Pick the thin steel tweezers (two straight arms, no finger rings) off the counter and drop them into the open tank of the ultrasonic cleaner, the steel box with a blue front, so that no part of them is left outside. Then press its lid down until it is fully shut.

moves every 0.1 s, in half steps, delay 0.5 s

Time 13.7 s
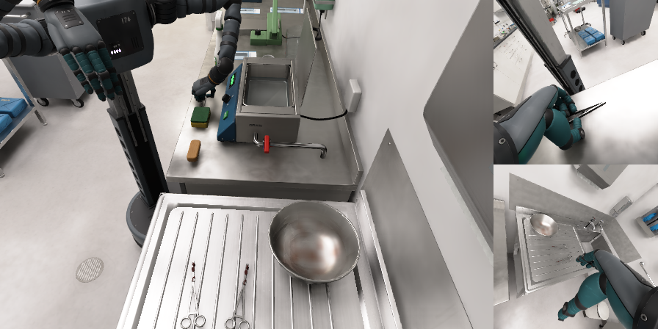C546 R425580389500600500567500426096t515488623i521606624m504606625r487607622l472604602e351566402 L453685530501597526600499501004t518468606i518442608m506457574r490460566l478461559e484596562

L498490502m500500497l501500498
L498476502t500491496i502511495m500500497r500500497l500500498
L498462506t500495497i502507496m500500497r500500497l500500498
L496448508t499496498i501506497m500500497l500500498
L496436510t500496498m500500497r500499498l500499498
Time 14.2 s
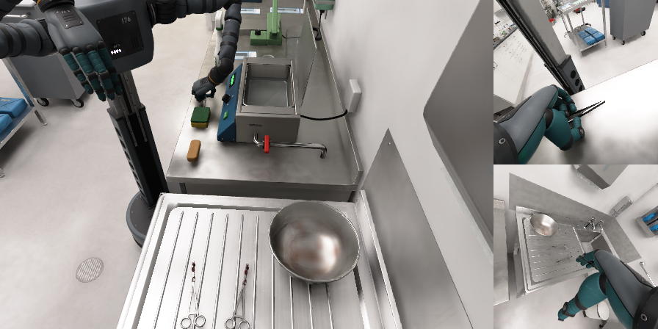C546 R425580389500600500567500425096t515488623i521606624m504606625r487607622l472604602e351566402 L453685530501597526600499501003t518467606i518441608m506456570r490460562l479461556e484596562

L496446508i501507496m500500497r500499498l500499498
L496474506t500494497i501508496m500499498
Lt500496497i501507496m500499498r500499499l500499499
Lt500496498i501506497m500499499l500499499
Lr499499499
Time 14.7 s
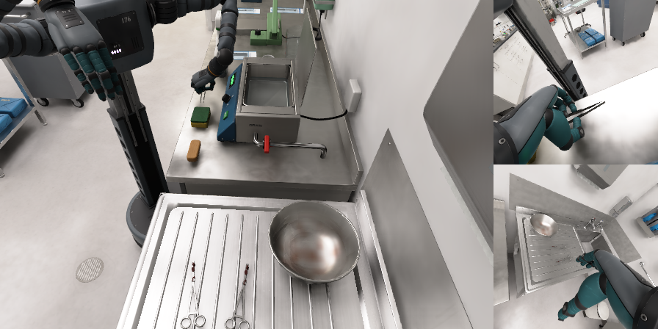C546 R425580389500600500567500426096t515488623i521606624m504606625r487607622l472604602e351566402 L453673532501597525600499501003t518467606i518442608m506456565r490460558l479460553e477593571

L498500500r499499499
L500498500r499498499
L512482496500498496500
L530464489498496494500
L546450483498494492500
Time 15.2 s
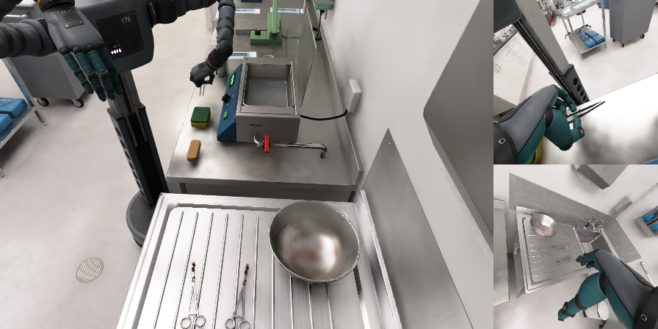C546 R425580389500600500567500426096t515488623i521606624m504606625r487607622l472604602e351566402 L453670532501597526600499501003t518467606i518442608m506455563r490459556l478459551e476592573

L558440481498492490500i502507496
L566438479498490488500t500494497i502508495
L572440480496488488500i502509495
L576444478496488488500t500492496i501510494
L580448478496488488500t500491495i501511493
L583454476494488488500t500490495i502512493
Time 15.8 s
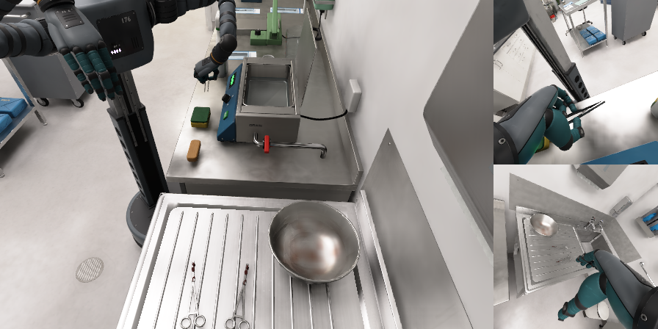C546 R425580389500600500567500426096t515488623i521606624m504606625r487607622l472604602e351566402 L461661529504597525600494505003t518467606i518442608m506455563r490457556l478458551e474592575

L585462476492486488500
L587474476492484490500
L589486474490484490500
L591502472488482490500
L587522474484480490500
